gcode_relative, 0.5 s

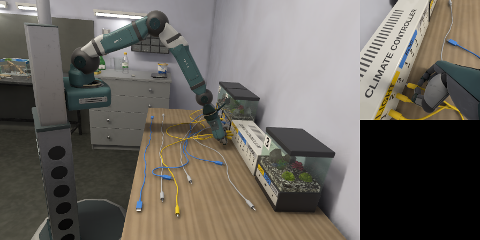R 593 -363 30, 74 17 -65, -39 -67 -63, 1, tips 18 33 108, 19 54 109, 7 45 62. Base. Camera -175 -1076 491, 53 77 -35, 84 -54 8

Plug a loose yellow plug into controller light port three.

G91 G1 X0.7 Y-0.5 Z0.4 A0.3 B-1.2 C-1.5 S0.0
M100 (thumb) -1.0 -5.9 4.2
M100 (index) -1.0 5.0 5.0
M100 (middle) 0.0 -0.2 1.6
